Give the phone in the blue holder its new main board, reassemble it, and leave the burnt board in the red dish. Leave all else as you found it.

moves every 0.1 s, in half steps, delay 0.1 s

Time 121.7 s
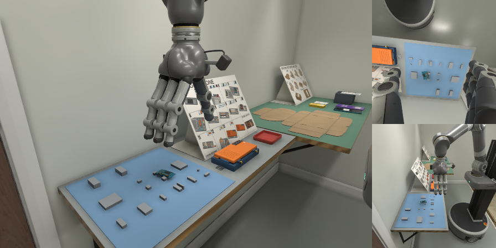C518 R498539371500600500434500424152t500408676i530590678m500590678r470590678e593443366

hold
R502500499
R505500497 B503500500
R509498492 B506500500
R511500491 B508500500
R516500488 B509500500
R518500484 B511500500
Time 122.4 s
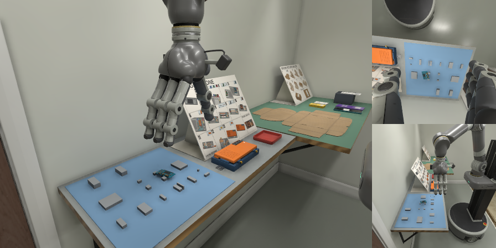C518 R498539371500600500434500425152t500408676i530590678m500590678r470590678e593442367

R520500483 B513500500
R522500482 B514500500
R523500481 B515500500
R523500481 B515500500
R522500482 B515500500
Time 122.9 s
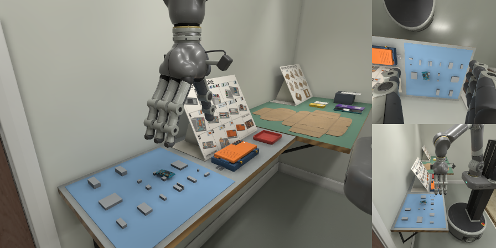C518 R498539370500600500434500425152t500408676i530590678m500590678r470590678e592440369

R520498483 B514500500
R520498483 B512500500
R516500485 B511500500
R513500487 B509500500
R509500492 B507500500
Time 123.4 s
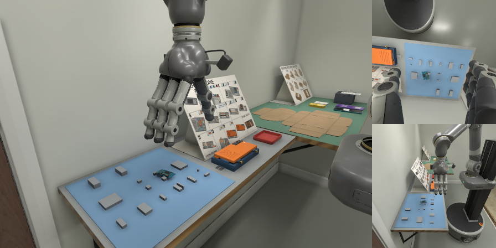C518 R498539370500600500434500425152t500408676i530590678m500590678r470590678e592438371

R508500495 B504500500
hold
hold
hold
hold
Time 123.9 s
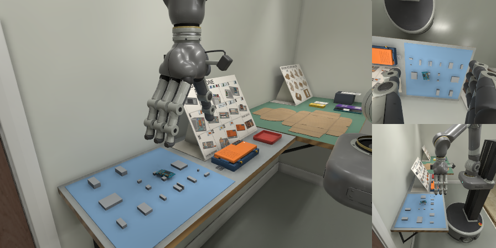C518 R498539370500600500434500425152t500408676i530590678m500590678r470590678e592437372

Ri500502499r500502499
Ri500510495r500510495
Ri500520490r500520490
Ri500523487r500523487
Ri500524484r500524484
hold
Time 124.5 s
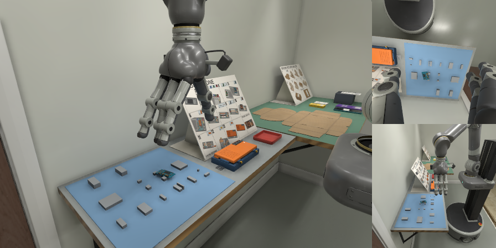C518 R498539371500600500434500425152t500407676i530611668m500590678r470611668e591437372

Ri500511491r500511491
Ri500505496r500505496
hold
R504502502500506500500t500508500m500493500
R512504511500520500500t500512500m500488500
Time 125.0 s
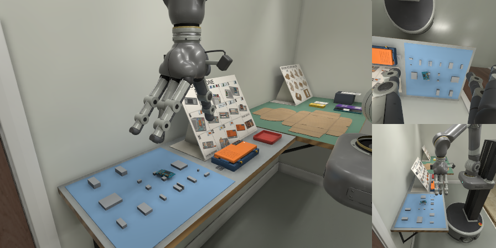C518 R498539371500600500434500425152t500408676i530625657m500590678r470625657e592437372

R521506522500538500500t500511500m500489500
R528510530500554500500t500509499m500490499
R537514536500566500500t500508499m500490499
R542516540500574500500t500507500m500489500
R544516543500578500500t500507500m500488500
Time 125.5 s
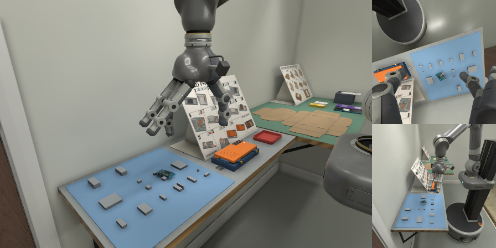C518 R506542378500600500407500464124t500423676i530625657m500571678r470625657e596436371

R542516544500578500500t500507500m500487500
R544518543500580500500t500507500m500488500
R544518543500580500500t500508499m500488500
R544516543500578500500t500508499m500488500
R542516544500578500500t500509500m500488500
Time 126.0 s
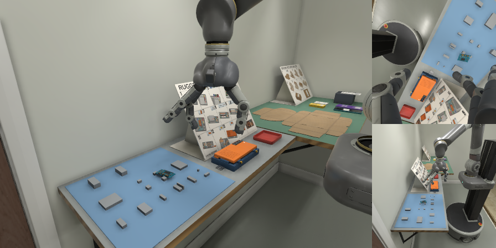C518 R519547391499600500411500546094t500435676i530625657m500552678r470625657e605434370

R544516543499578498500t500509500m500489500
R544516543502578499500t500510500m500495500
R544516543502580499500t500510500m500496500
R544518543500580500500t500510500
R542518544500578500500t500511500
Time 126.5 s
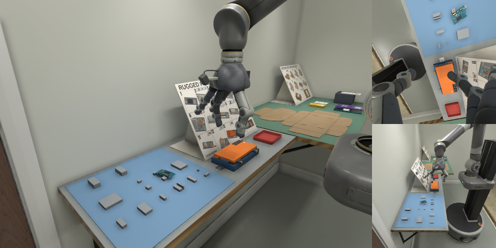C518 R530552402500600500462500592073t500446676i530625657m500542678r470625657e609434370

R542516544502578499500t500502500m500495500
R542516540502576499500t500511499i500497503m500480496r500497503
R537514536500568500500t500505500i500499500m500501500r500499500
R531512530500556500500t500512499i500498501m500490498r500498501
R522508524500540500500t500501500i500502498m500511502r500502498
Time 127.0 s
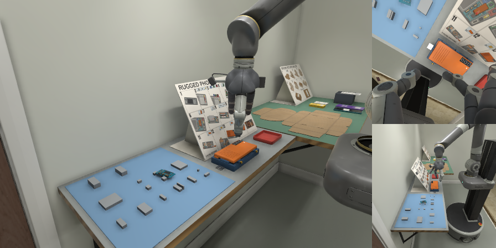C518 R542556414500600500535501594053t500458676i530622659m500534677r470622659e612434370

R513506513502524499500m500507501
R506502506502510499500
hold
R500500500500500500500
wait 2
R502502506500516500500
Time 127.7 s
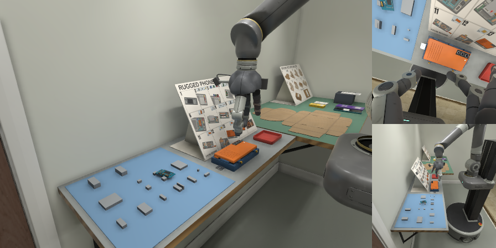C518 R543557416500600500546500589059t500458676i530625656m500541678r470625656e612434370

R503506512500534500500
R503512519500552500500
R502516525500566500500
R503518527500576500500
R504520528500582500500
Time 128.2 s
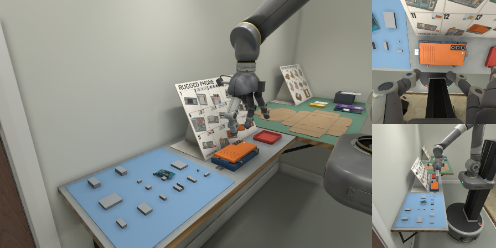C518 R544560420500600500576500565060t500458676i530625656m500541678r470625656e610434372

R503524527500584500500
R502526525502582499500
R502526522502582499500
R503528519501582502500
R503530512501580502500
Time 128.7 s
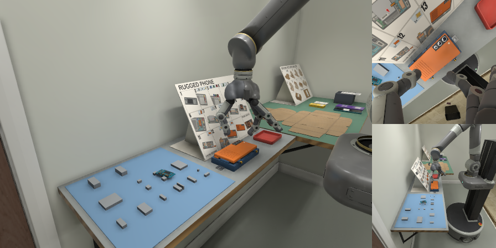C518 R545566427501600499600499491060t500458676i530625656m500541678r470625657e603435378

R502530506502576499500
R501526502502562499500
R501520497501546502500
R502516499501526502500
R502516499500510500500
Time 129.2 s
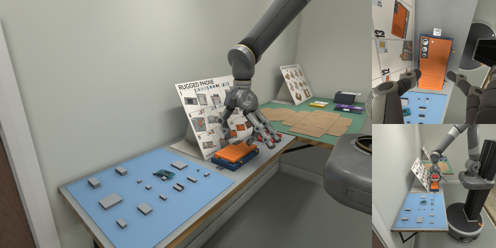C518 R545574429500600500574500433060t500458676i530625656m500541678r470625657e598437381

R499520498
R500518500
R500510500
hold
hold
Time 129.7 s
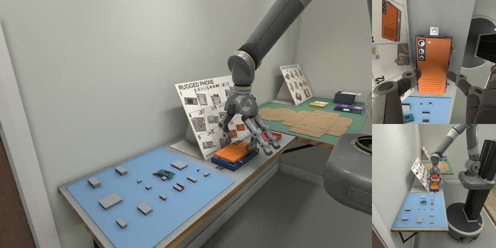C518 R545578428500600500571500430060t500458676i530625656m500541678r470625657e595438382

hold
R513504513
R525510525
R519512519
R507510507
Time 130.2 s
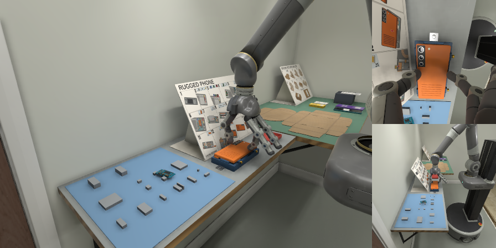C518 R548580432500600500571500430060t500458676i530625656m500541678r470625657e595438384

R500506500
R500504500
hold
R500502500
hold
Rt500499501
Rt500504500m500496500
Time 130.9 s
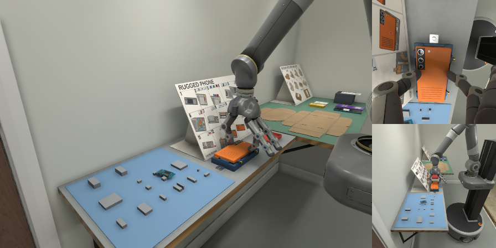C518 R548581432500600500571500430060t500458676i530625656m500541678r470625657e595438385

Rm500495500
Rt500505500
Rt500505500m500495500
Rt500501500m500495500
hold
Rm500494500
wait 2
Rt500506499i500499501m500490498r500499501
Rt500518496i500494505m500472492r500494505
Rt500530491i500493506m500456482r500493506
Rt500534489i500493506m500452479r500493506
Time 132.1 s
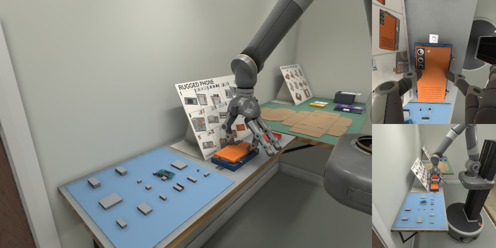C518 R548581432500600500571500430054t500459676i530622659m500537678r470622659e595438385

Ri500492506r500492506
Ri500492506r500492506
Ri500492506r500492506
Ri500492505r500492505
Ri500492505r500492505
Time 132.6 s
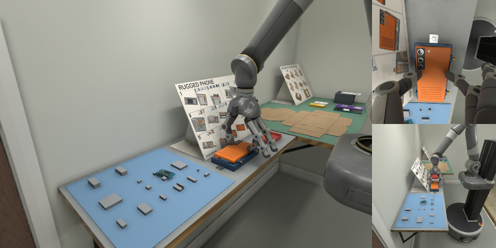C518 R548581432500600500571500430054t500459676i530610669m500537678r470610669e595438385

R500500500i500492505r500492505
R500496500i500492505r500492505
R500492500
R500490500
R500490500
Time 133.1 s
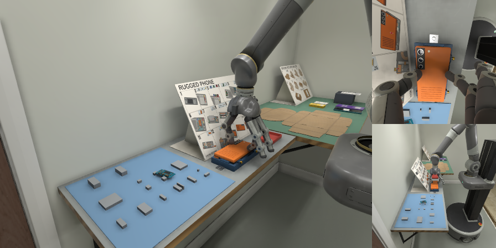C518 R548580432500600500571500430054t500459676i530600675m500537678r470600675e595438384

R498492501
R498490501
R500490500
hold
hold
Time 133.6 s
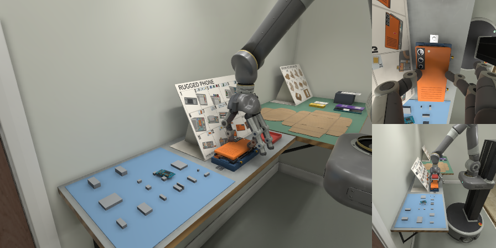C518 R548577432500600500571500430054t500460676i530599675m500537678r470599675e597437383

hold
R488494489t500528492m500458484
R473490477t500523494m500467489
R466494472t500517496m500474492
R466498472t500514497m500479494
R469498473t500512497m500482495e484502486
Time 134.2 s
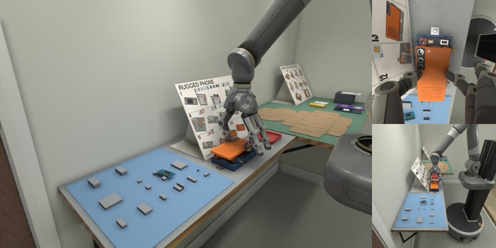C518 R544576428500600500571500430054t500459676i530599675m500537678r470599675e596437382

R469498473t500510498m500485496e478502476
R466498469t500509498i500500499m500486496r500500499e473504472
R465500470m500487497e473504472
R464500469t500508498m500488497e472506470
R464500469i500496501r500496501e474506469
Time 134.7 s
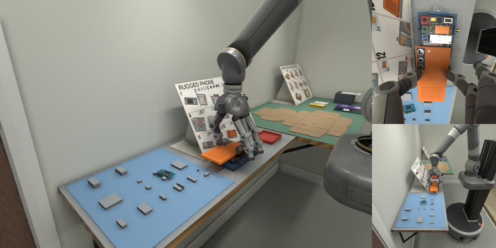C518 R533576419500600500571500430054t500459676i530598675m500537678r470598675e588439374

R459500465t500507499i500496502m500489498e469508465
R447500458e463512457
R437500450r500499501e457516451
R426500447m500490498e452522450
R416500449e445530447
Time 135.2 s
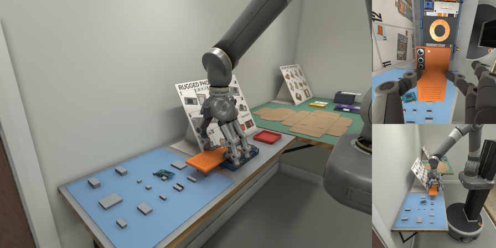C518 R519576407500600500571500430054t500459676i530595676m500537678r470595676e577443362

R405502458e434540444
R400502469e427550440
R398502481e423562442
R396502492e422572447
R395502498e422580455
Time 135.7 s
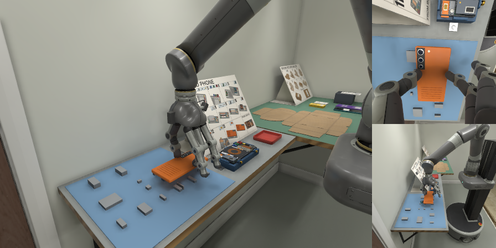C518 R495576399501600500571499430054t500459676i530595676m500537678r470595676e561454349

R396502500e425586464
R395502498e433580488
R394502501
R395502502
R397506501
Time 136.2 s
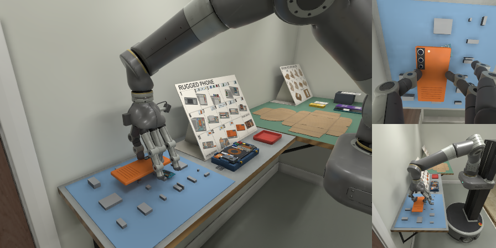C518 R462576397501600500571499430054t500459676i530595676m500537678r470595676e538480345

R411516502
R428524503
R453528504
R477526505
R494520506
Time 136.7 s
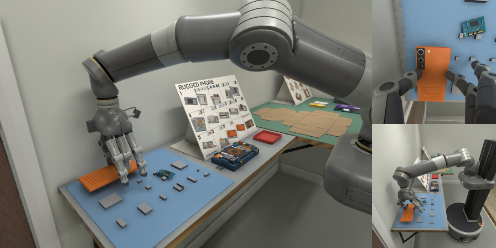C518 R443581397501600500571499430054t500459676i530595676m500537678r470595676e529494353

R500514504
hold
hold
hold
hold
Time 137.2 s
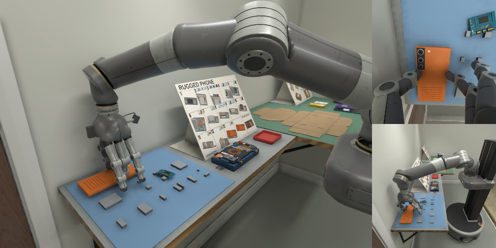C518 R443585397500600500571500430054t500459676i530595676m500537678r470595676e529496353

R500500500
Rt500505499i500506497m500492498r500506497
Rt500501500i500517491m500498499r500517491
Rt500498500i500524485m500503500r500524485
Rt500497500i500521486m500504500r500521486
Ri500515489m500504500r500515488
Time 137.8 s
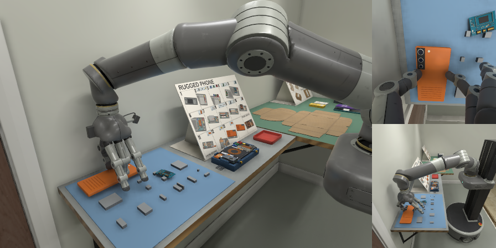C518 R443585397500600500571500430057t500459676i530616664m500539678r470616664e529496353

Ri500509493r500509493
Rt500499500m500501500
hold
hold
R502492499
R508482497
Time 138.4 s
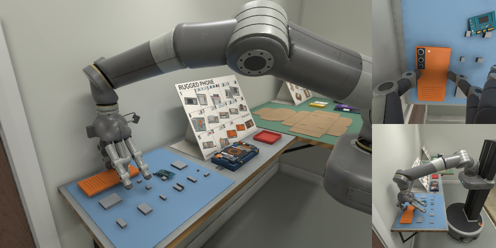C518 R443585397500600500571500430061t500457676i530625657m500541678r470625657e529496353

R526478488
R542480481
R546486478
R537494484
R522498493
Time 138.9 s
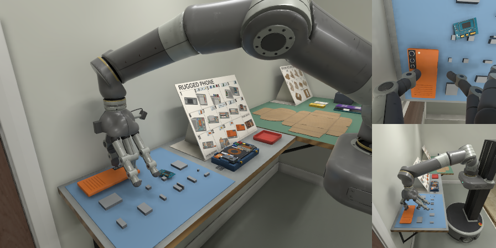C518 R450580393499600500571500430061t500457676i530625657m500541678r470625657e534487347

R508498497
hold
hold
hold
Rt500493503m500507502
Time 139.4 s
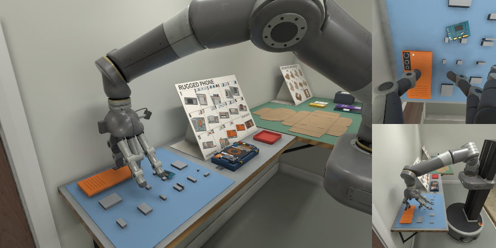C518 R453580392500600500571500430061t500457676i530625657m500541678r470625657e536485345

Rt500476505m500523504
Rt500461503m500539502
Rt500458498m500540498
Rt500471496m500528496
hold
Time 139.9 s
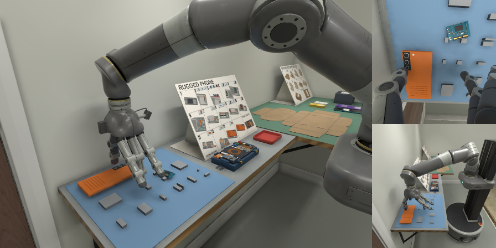C518 R453580392500600500571500430148t500414679i530625657m500585680r470625657e535485345

Rt500493497
Rm500502499
R503498501t500502499m500497500
R514490503500498500500t500510499m500489499
R530482507t500511500m500489500
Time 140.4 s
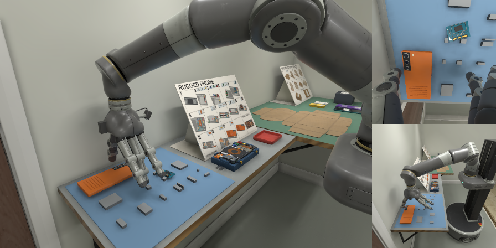C518 R453580393500600500571500430152t500410676i530625657m500588679r470625657e536485345

R554482511500498500500t500510499m500490499
R573488515500496500500t500508499m500489499
R587492518500496500500t500507500m500489500
R597494522502496499500t500506500m500488500
R600498520501496497500t500507500m500487500
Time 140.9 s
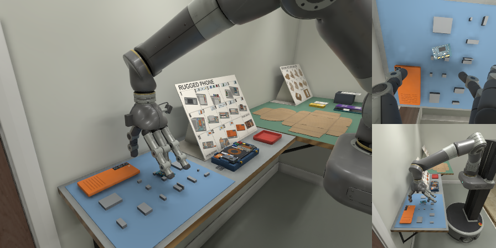C518 R472576396499600500574501432121t500425676i530625657m500569678r470625657e544473342

R598498521499496498500t500507500m500488500
R599498523499496498500t500508499m500488500
R601498521501496497500t500508499m500488500
R598498524501496497500t500509500m500488497
R595498527501496497500t500509500m500489493
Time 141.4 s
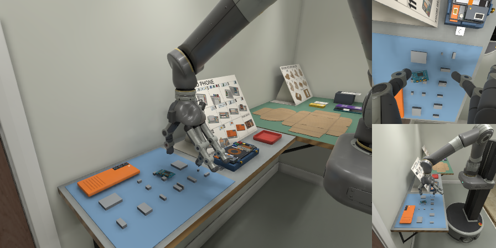C518 R499576402499600500577501436092t500435676i530625657m500551678r470625657e559458342

R595500535501496497500t500510500m500494496
R594500540501496497500t500510500m500497496
R589500548501496497500t500510500
R585500553501496497500t500511494
R580502556500496500500t500503500i500499500m500495499
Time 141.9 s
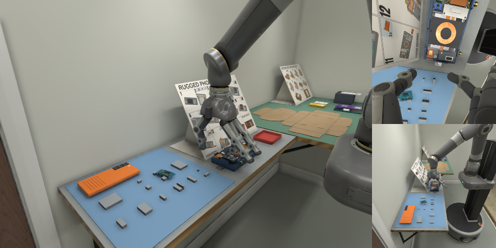C518 R527576415500600500580500439068t500450675i530625657m500541671r470625657e572447350

R574506557500496500500t500512499i500497503m500483495r500497503
R560510550t500503499i500500499m500498500r500499500
R544514536501498497500t500511498i500497503m500492498r500498502
R526518519t500499495i500501499m500511502r500502498
R513518509t500500501i500502498m500501500r500501500
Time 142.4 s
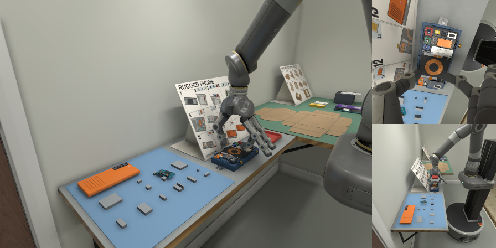C518 R542579426500600499581500442050t500459673i530621661m500532669r470623658e574445358

R502512503t500496497i500504496m500509502r500501499
Ri500504497
Ri500505496
Ri500504497
Ri500501499
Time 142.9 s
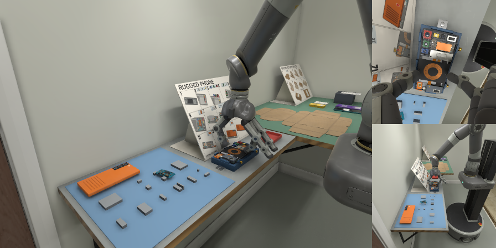C518 R542581426500600500581500442061t500456670i530625657m500541671r470625657e572446359

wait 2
R500504500500498500500
R500508500
R500510500
R500510500
R500508500
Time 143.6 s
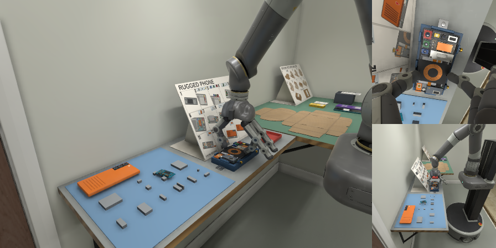C518 R542582426500600500582500442062t500456669i530625657m500541671r470625657e571446360

hold
R500502500
hold
hold
Rt500502497m500496494
R500502500t500505492m500495493
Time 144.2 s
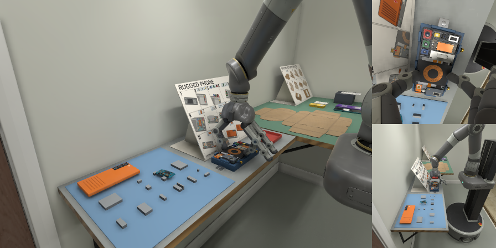C518 R542584426500600500582500442061t500456669i530625657m500541670r470625657e570447360

R500504500m500495492
hold
Rt500501503i500498502m500496501r500498502
Rt500501505i500494505r500495504
Ri500493506r500494505
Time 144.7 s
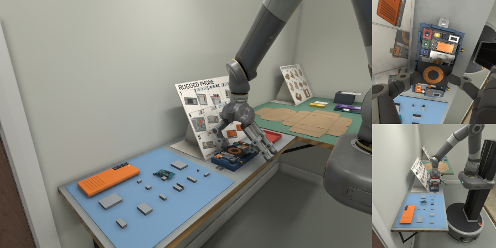C518 R542584426500600500582500442058t500458664i530624657m500540665r470624658e569447360

R500500500i500494505r500494505
Rt500503499i500493505m500494497r500493506
hold
Ri500495504m500495497r500496503
R500494500i500495503r500501499
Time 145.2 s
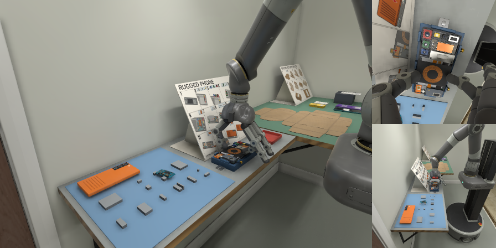C518 R542584426500600500582500442057t500457667i530614666m500538665r470615666e570447360

R500486500
R500484500i500498501
R500484500
R491480494
R482476486
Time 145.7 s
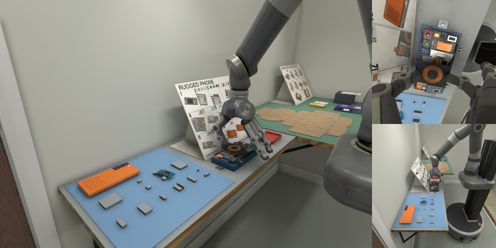C518 R542580426500600500582500442057t500457667i530610668m500538665r470613667e572445359

R462480470
R442486454
R427492444
R420496437
R416498437
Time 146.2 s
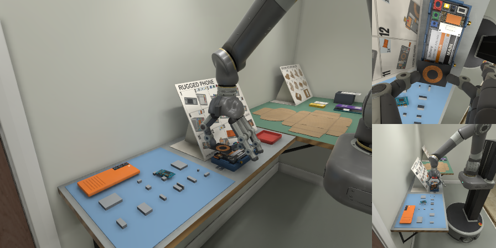C518 R525576413500600500582500442057t500457667i530611668m500538665r470613667e571447349

R414498438
R413500441
R410500443
R408500447
R409502449
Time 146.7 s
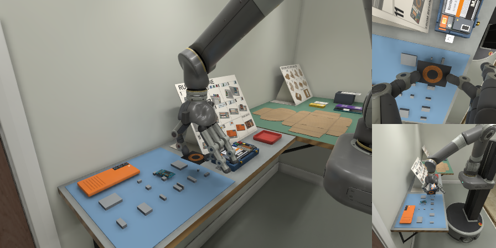C518 R501576397501600500582499442057t500457667i530611668m500538665r470613667e562456339

R407502450
R407500450
R408500452
R408502452
R407502450
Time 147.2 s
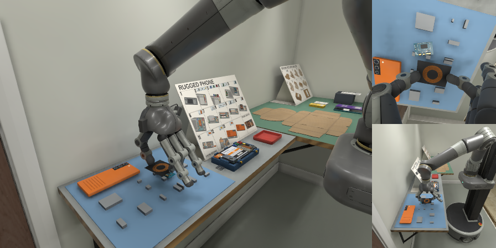C518 R477576384501600500582499442057t500457667i530611668m500538665r470613667e553466334

R405502451
R408508452
R413518456
R431534465
R452546476
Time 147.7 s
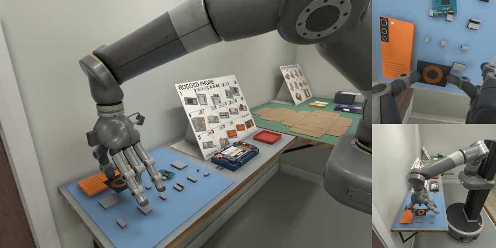C518 R451581370502600500582499442057t500457667i530611668m500538665r470613667e539485334

R474542488
R490532499
R499520503
R501514502
hold
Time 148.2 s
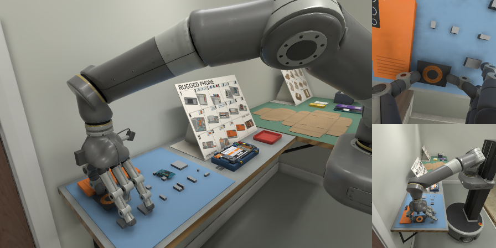C518 R448589368501600500582499442057t500457667i530611668m500538665r470613667e536491335

hold
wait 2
Rm500496499r500505496
Rt500503500i500503498m500498501
Rt500502500i500510493m500501504r500505496
Rt500500501i500513490m500503505r500512490
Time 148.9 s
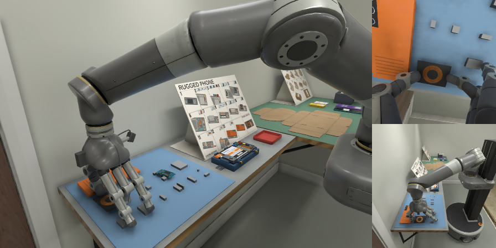C518 R448589368500600500582500442057t500458667i530612667m500538666r470614666e536491334

Ri500511491m500503504
Rm500503503r500509492
Rm500501501
hold
Rt500499500
